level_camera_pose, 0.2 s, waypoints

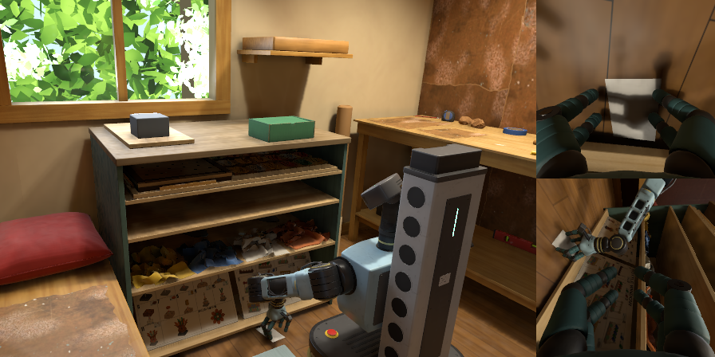R 319 874 1501, -99 14 -1, -14 -99 0, 21, tips 19 -18 131, 19 19 131, -19 19 131, -19 -19 131. L 76 1156 1481, 0 100 0, -78 0 -63, 67, tips 19 42 127, 19 -42 126, -19 -41 126, -19 40 128. Base. Camera 1180, 1 29 96, 100 -4 0
R580719625401514499486401500021t500500500i500500500m500500500r500500500 L519789620500600500422500437067t500500500i500500500m500500500r500500500 B500500500

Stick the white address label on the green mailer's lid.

R580719625401514499486401500022i500501500 L518789620500600500424500435067t500500499i500501500r500502500
